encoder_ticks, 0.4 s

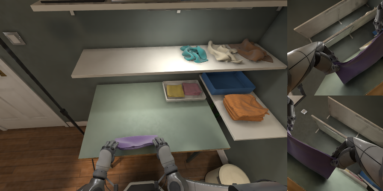R joints 3 37 -78 93 -94 -65 126, 382 -88 903, 76 19 -62, 60 15 79, 3, tips 17 39 135, 25 57 136, 8 59 137, -11 52 132. L joints -11 39 -56 95 -109 -49 135, 382 140 903, 76 -18 -62, -61 14 -78, 2, tips 16 -37 135, 25 -56 136, 7 -54 137, -11 -51 132. Torso joints 928. Base. Camera 129 -5 1623, 65 -4 -76, -6 -100 0
2080,2472,1163,3109,981,1308,3478,3,17,39,135,25,57,136,8,59,137,-11,52,132,1918,2488,1412,3132,808,1494,3582,2,16,-37,135,25,-56,136,7,-54,137,-11,-51,132,928,0,0,2048

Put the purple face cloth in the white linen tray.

2101,2499,1188,3183,1028,1349,3422,0,18,57,129,23,48,133,7,51,133,-11,52,132,1931,2504,1441,3196,860,1541,3527,0,18,-55,130,23,-46,132,6,-47,133,-11,-51,132,928,0,0,2048
